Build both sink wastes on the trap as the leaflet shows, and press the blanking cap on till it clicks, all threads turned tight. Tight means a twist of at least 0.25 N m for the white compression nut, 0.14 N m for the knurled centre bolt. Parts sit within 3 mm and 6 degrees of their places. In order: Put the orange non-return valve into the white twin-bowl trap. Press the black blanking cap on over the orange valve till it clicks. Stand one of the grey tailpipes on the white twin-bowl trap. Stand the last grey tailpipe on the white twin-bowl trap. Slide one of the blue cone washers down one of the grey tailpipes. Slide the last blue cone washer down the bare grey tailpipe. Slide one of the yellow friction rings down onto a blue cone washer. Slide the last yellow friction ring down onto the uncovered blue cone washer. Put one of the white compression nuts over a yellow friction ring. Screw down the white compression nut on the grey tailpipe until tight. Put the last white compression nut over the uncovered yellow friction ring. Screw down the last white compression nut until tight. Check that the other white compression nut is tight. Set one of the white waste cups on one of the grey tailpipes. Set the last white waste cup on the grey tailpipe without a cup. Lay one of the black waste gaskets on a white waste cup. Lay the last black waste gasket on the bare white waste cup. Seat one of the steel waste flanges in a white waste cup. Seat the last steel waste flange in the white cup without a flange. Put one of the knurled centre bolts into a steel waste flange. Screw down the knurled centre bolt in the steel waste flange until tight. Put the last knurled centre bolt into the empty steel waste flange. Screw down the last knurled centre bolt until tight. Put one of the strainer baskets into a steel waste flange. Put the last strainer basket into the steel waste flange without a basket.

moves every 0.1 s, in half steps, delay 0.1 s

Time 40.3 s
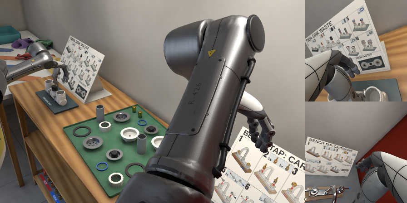C531 R543587363500600500599500512104t509490633i525612635m507613635r489613631e489567283 L389673586499600500461500408049t513482634i526417636m507417635r489457571e323640496

L584480430498514499500
L584480430500514500500
L584480430498514499500
L586482431498514499500
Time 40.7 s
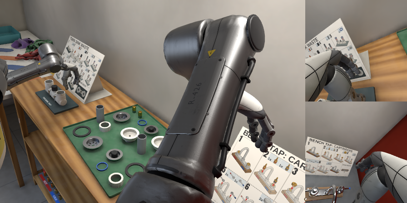C531 R543587363500600500599500512104t509490633i525612635m507613635r489613631e489567283 L406669572499600501452500412049t513482634i526417636m506417635r489457571e327643497

L588486432498514499500
L589496433498516499500
L589504437498516499500
L586516442501516498500
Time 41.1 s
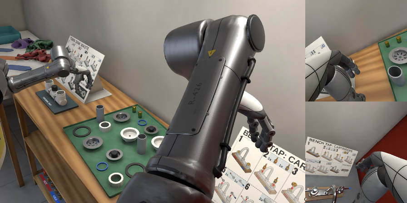C531 R543587363500600500599500512104t509490633i525612635m507613635r489613631e489567283 L425668558499600500443500418049t513482634i526417636m506417635r489457571e334645500

L581528448501516498500
L567534457498514499500
L551534464498510499500
L529534480
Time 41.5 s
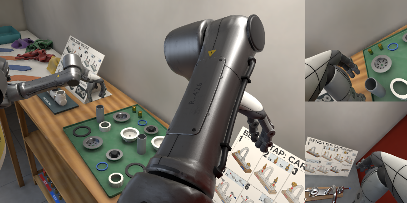C531 R543587363500600500599500512104t509490633i525612635m507613635r489613631e489567283 L441674548499600500435500424049t513482634i526417636m506417635r489457571e344650503

L510528490
L500516496501502498500
L496506498
hold
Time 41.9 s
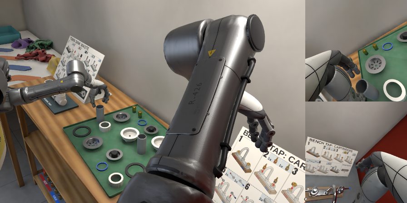C531 R543587363500600500599500512104t509490633i525612635m507613635r489613631e489567283 L444679546500600501434500425049t513482634i526417636m506417635r489457571e346653501

hold
L499506497
L499518497
L499528497
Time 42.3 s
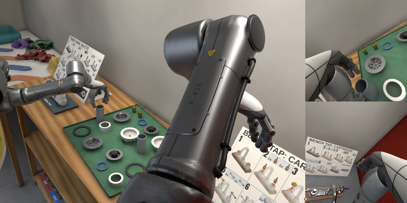C531 R543587363500600500599500512104t509490633i525612635m507613635r489613631e489567283 L444681546500600501434500425049t513482634i526417636m506417635r489457571e346653501

L499534497
L497534496
L497528496
L496520498
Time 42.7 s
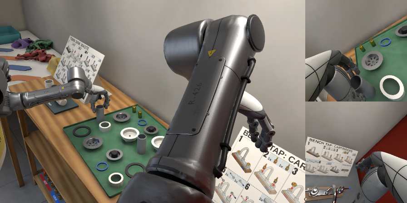C531 R543587363500600500599500512104t509490633i525612635m507613635r489613631e489567283 L444688546500600501434500425049t513482634i526417636m506417635r489457571e346656498

L498514499
hold
hold
Lt501497500i499503500m500501500
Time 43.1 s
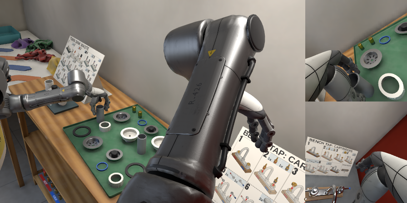C531 R543587363500600500599500512104t509490633i525612635m507613635r489613631e489567283 L444691546500600501434500425049t513482634i526417636m506417635r489457571e346657496

Lt501493500i499506500m500505500
Li500506500
Lt501495500i500506500m500505500
Lt501496500i500506500m500505500
Lt501496500i500506500
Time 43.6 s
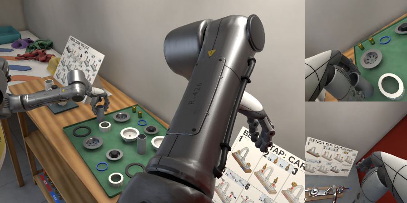C531 R543587363500600500599500512104t509490633i525612635m507613635r489613631e489567283 L444691546500600501434500425037t514475634i526423636m506422635r489457571e346657496

Lt500499500i500502500m501500500
Lt500494499i500503499m500501500r500500499
Lt501488497i499505498m500503498r500500497
Lt501486497i499507498m500506498
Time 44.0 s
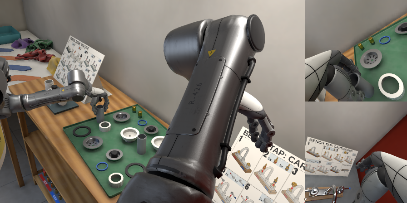C531 R543587363500600500599500512104t509490633i525612635m507613635r489613631e489567283 L444690546500600501434500425035t514476635i526426636m507423635r489457571e346657496

Lt501487497r500500497
Lt501487497i499508498m500507498r500500497
Lt501487497r500500497
Lt501487497r500500497
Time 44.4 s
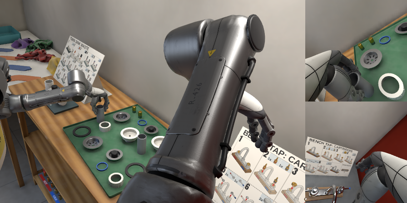C531 R543587363500600500599500512104t509490633i525612635m507613635r489613631e489567283 L444691546500600501434500425033t515474634i526426636m507424635r489457567e346657496

Lt501487497r500499497
L497496496t501487497m499506499r500499497
L497486496t501487497r500499497
L498470499498500499500t501487497
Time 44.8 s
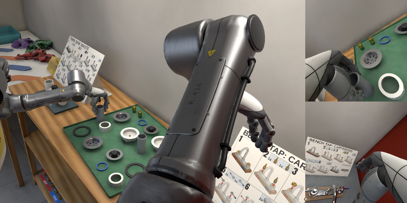C531 R543587363500600500599500512104t509490633i525612635m507613635r489613631e489567283 L444690546500600501434500425033t515474634i526426635m507424635r489456563e346657496

L498450499t501487497m500506498r500499498
L495434502500498500500t501487497e500472530
L483420511500494500500t501487497r500498499
L466412525500488500500t501486497
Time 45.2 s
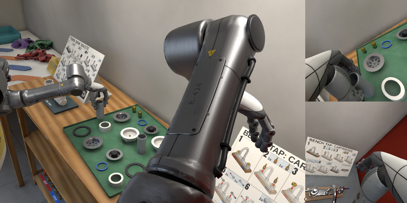C531 R543587363500600500599500512104t509490633i525612635m507613635r489613631e489567283 L444682547500600500434500425033t515474634i526426635m507424635r489455561e346654500

L447422539500482500500t501486497
L430436553500476500500t501486497
L420450559500472500500t501486497
L415460563499472502500t501486497
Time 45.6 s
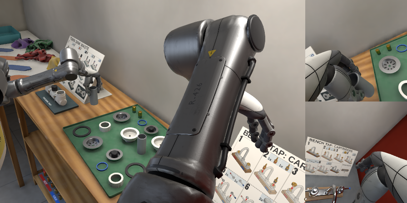C531 R543587363500600500599500512104t509490633i525612635m507613635r489613631e489567283 L434666555501600500444500417033t515474634i526426635m507424635r489453560e341647504

L413470567501472503500t501486497
L412480568502472501500t501486497
L411490570502474501500t501486497
L410496572502474501500t501486497
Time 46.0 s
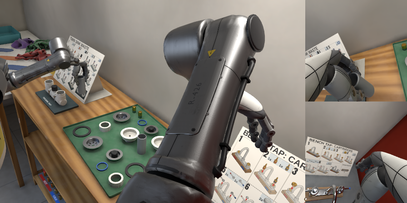C531 R543587363500600500599500512104t509490633i525612635m507613635r489613631e489567283 L416660569501600500462500408033t515474634i526426635m507424635r489453560e336643503

L412500573502474501500t501486497
L412502573502476501500t501486497
L413502571501478503500t501486497
L411502570502478501500t501486497e489480508
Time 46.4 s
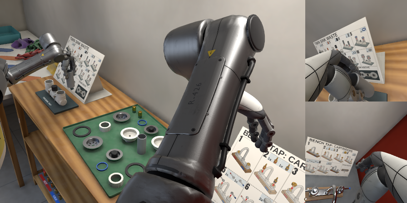C531 R543587363500600500599500512104t509490633i525612635m507613635r489613631e489567283 L398660584501600499479500402033t515474634i526426635m507424635r489453560e332641502

L410500569502478501500t501486497
L409502566502480501500t501486497
L409502562502482501500t501486497
L411502558504482502500t501486497
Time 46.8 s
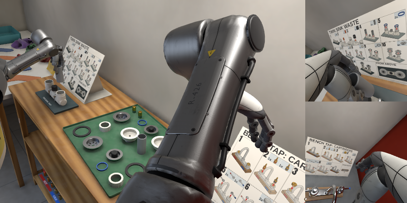C531 R543587363500600500599500512104t509490633i525612635m507613635r489613631e489567283 L380660599501600499494499400033t515474634i526426635m507424635r489453560e330637504

L420504550504484502500t501486497
L435508540502486501500t501486497
L457514524t501486497
L476518510504496502500t501486497
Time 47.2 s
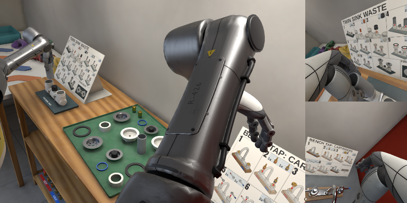C531 R543587363500600500599500512104t509490633i525612635m507613635r489613631e489567283 L364661610501600499505499400033t515474634i526426635m507424635r489453560e330634506

L490514501t501486497
Lt501486497
Lt501486497
Lt501486497
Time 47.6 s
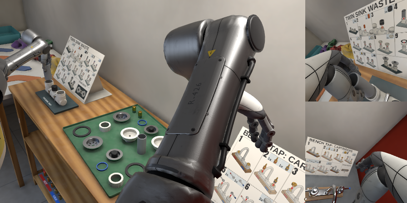C531 R543587363500600500599500512104t509490633i525612635m507613635r489613631e489567283 L361664612500600500507500400033t515474634i526426635m507424635r489453560e330634506

Lt501486497
L496502500t501486497
L495504502t501486497
L496506500t501486497
L498506499500500500500t501486497
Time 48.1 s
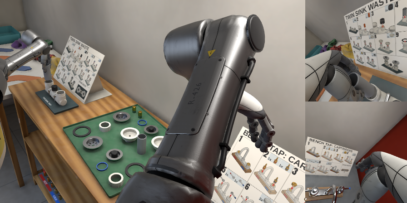C531 R543587363500600500599500512104t509490633i525612635m507613635r489613631e489567283 L361665612500600500507500400033t515474634i526426635m507424635r489453560e330635506

L498508499t501486497
L499508497t501486497
L497510496t501486497i499507499m500506498
L497510496t501486497
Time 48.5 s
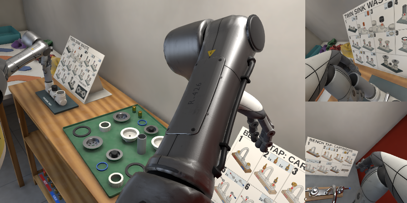C531 R543587363500600500599500512104t509490633i525612635m507613635r489613631e489567283 L361667612500600500507500400033t515474634i526426635m507424635r489453560e331635506

L496510498t501486497
L498508499t501486497
L499508497t501486497
L499508497t501486497
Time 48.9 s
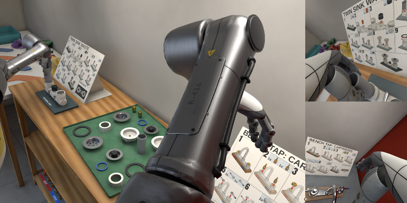C531 R543587363500600500599500512104t509490633i525612635m507613635r489613631e489567283 L361670612500600500507500400033t515474634i526426636m507424635r489453560e331636505

L497508496t501486497
L496508498t501486497
L496508498t501486497
L499508497t501486497
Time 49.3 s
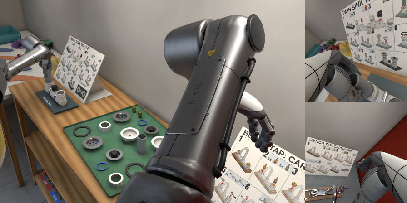C531 R543587363500600500599500512104t509490633i525612635m507613635r489613631e489567283 L360672612500600500507500400033t515474634i526426636m507424635r489453560e332638505

L499508497t501486497
L499508497t501486497
L498508499t501486497
L498508499t501486497
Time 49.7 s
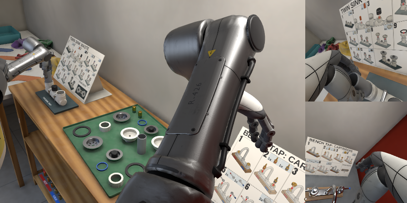C531 R543587363500600500599500512104t509490633i525612635m507613635r489613631e489567283 L361675612500600500507500400033t515474634i526426636m507424635r489453560e332638505

L497508496t501486497
L497508496t501486497
Lt501486497
L496504498t501486497
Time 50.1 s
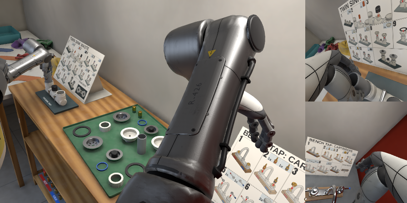C531 R543587362500600500599500512104t509490633i525612635m507613635r489613631e489567283 L361676612500600500507500400033t515474634i526426636m507424635r489453560e333639504

Lt501486497
L498498499t501486497
Lt501486497
Lt501486497
Lt501486497
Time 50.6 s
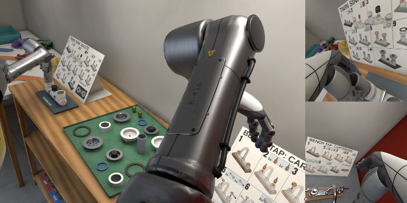C531 R543587363500600500599500512104t509490633i525612635m507613635r489613631e489567283 L361676612500600500507500400033t515474634i526426636m507424635r489453560e333639504

Lt501486497
L496500498t501486497
Lt501487497
Lt501494499i499503499m500503499
Lt500501500i500499500m500500501
Lm500499500
Li500499500m500499500
Lt500500499i500499500m500499499
Lt500501500i500498500m500498500
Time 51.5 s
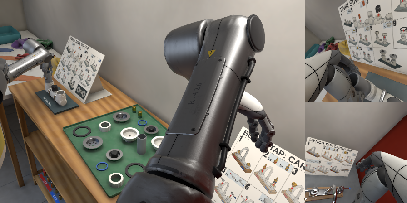C531 R543587363500600500599500512104t509490633i525612635m507613635r489613631e489567283 L361676612500600500507500400036t514476634i526425636m507423635r489453560e333639504

Lt499505500i500494500m500495500r500501501
Lt499506500i500493500m500494500r500502505
Lt499504500m500496500r500501506
Lt500501500r500501506
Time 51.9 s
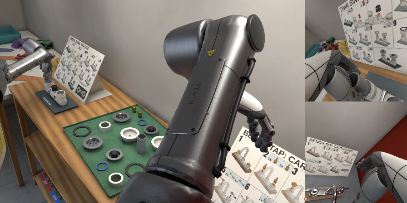C531 R543587363500600500599500512104t509490633i525612635m507613635r489613631e489567283 L361676612500600500507500400045t514480634i526420636m507419635r489454562e333639504

Lr500501506
hold
Lr500501503
hold
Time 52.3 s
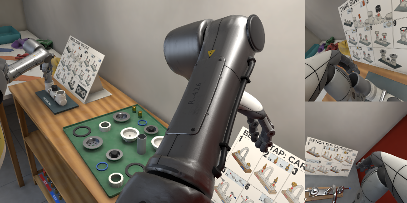C531 R543587363500600500599500512104t509490633i525612635m507613635r489613631e489567283 L361676612500600500507500400048t513481634i526417636m507417635r489456570e333639504

hold
L497484496
L499470497
L502450496
L512438495500502500500t500501500i500499500m500499501
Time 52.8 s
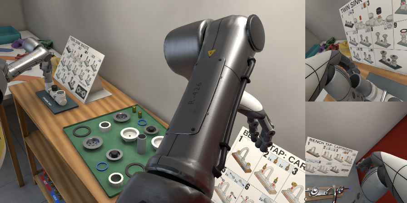C531 R543587363500600500599500512104t509490633i525612635m507613635r489613631e489567283 L361674612500600500507500400048t513481634i526417636m507417635r489456571e332638505

L537432486500506500500
L562434479500508500500
L584448471498512499500
L597464464498514499500
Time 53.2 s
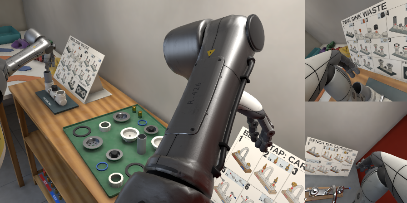C531 R543587363500600500599500512104t509490633i525612635m507613635r489613631e489567283 L368661610500600501504501400049t513482634i526417636m507416636r489456571e332635507

L603474458498516499500
L602476455500516500500e527500517
L599476452500516500500e526496519
L600474450498518499500
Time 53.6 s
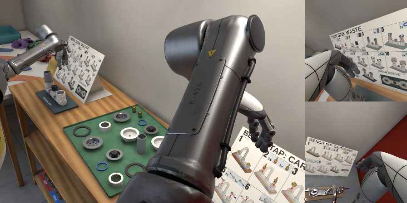C531 R543587363500600500599500512104t509490633i525612635m507613635r489613631e489567283 L389655602500600500493500400050t513482634i526416636m507416636r489456571e337635510

L598474446498518499500
L595472443498518499500
L593474439498516499500
L591474438498518499500
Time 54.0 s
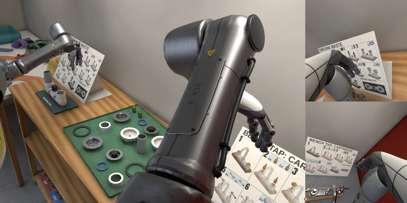C531 R543587363500600500599500512104t509490633i525612635m507613635r489613631e489567283 L410650592499600501481500402050t513482634i526416636m507416636r489456571e343635514

L590478435498518499500
L590486431498518499500
L587498429498518499500e536502513
L586508426499520497500e535504510
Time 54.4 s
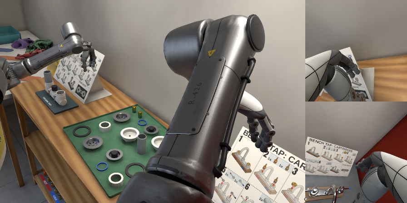C531 R543587363500600500599500512104t509490633i525612635m507613635r489613631e489567283 L429646579499600500469500405050t513482634i526416636m507416636r489456571e351635517

L582518424499520497500
L578522424498520499500
L577524421498520499500
L576526419498520499500
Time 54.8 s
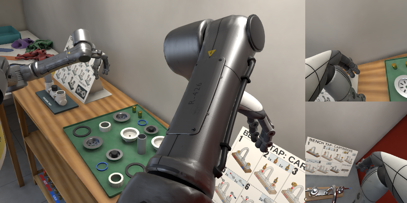C531 R543587363500600500599500512104t509490633i525612635m507613635r489613631e489567283 L447650563500600500456500410050t513482634i526416636m507416636r489456571e358636519

L572528419498520499500
L570526418498520499500
L569526415499520497500
L568526414499522497500
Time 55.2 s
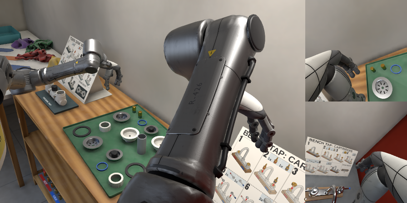C531 R543587363500600500599500512104t509490633i525612635m507613635r489613631e489567283 L463656547499600500443499418050t513482634i526416636m507416636r489456571e367640519

L564528412498522499500
L563528409498522499500
L560528407499522497500e554520489
L558528406499522497500e552520488
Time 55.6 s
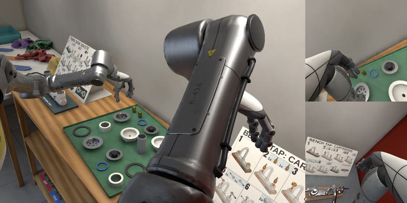C531 R543587363500600500599500512104t509490633i525612635m507613635r489613631e489566283 L477662529499600500431500427050t513482634i526416636m507416636r489456571e377645517

L554528406498522499500
L551530403498522499500
L546530404500522500500
L542530407500522500500
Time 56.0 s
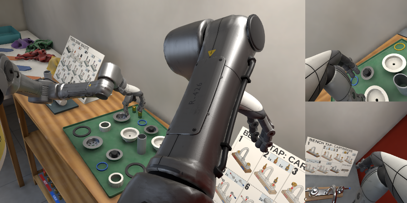C531 R543587363500600500599500512104t509490633i525612635m507613635r489613631e489566283 L489668509500600500421500439050t513482634i526416636m507416636r489456571e388649514

L534526418498518499500
L525524434498514499500
L514524458498510499500
L505524478
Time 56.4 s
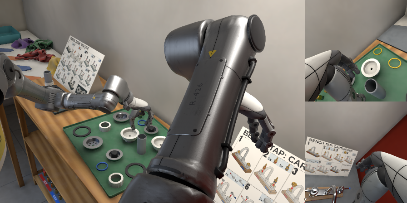C531 R543587362500600500599500512104t509490633i525612635m507613635r489613631e489566283 L497674492499600500414500450050t513482634i526416636m507416636r489456571e397654508

L499516493
hold
hold
hold
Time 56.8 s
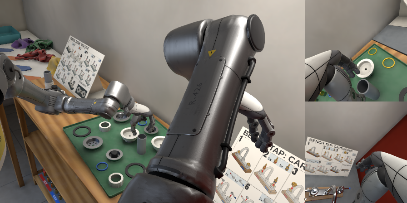C531 R543587363500600500599500512104t509490633i525612635m507613635r489613631e489566283 L498678489499600500412499452050t513482634i526416636m507416636r489456571e397656507

L499508497
L499520497
L499532497
L499538497
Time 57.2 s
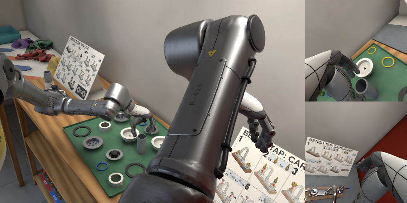C531 R543587362500600500599500512104t509490633i525612635m507613635r489613631e489566283 L498681489499600500412499452050t513482634i526416636m507416636r489456571e396657506

L499536497
L498532499
L498524499
L498516499e498500499
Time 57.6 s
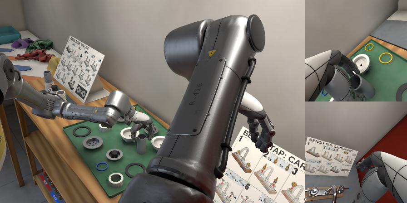C531 R543587362500600500599500512104t509490633i525612635m507613635r489613631e489566283 L498689489499600500412499452050t513482634i526416636m507416636r489456571e394659504

hold
L498500499
hold
Lt501496500i500505499m500504499
Lt501495500i500506499m500506499
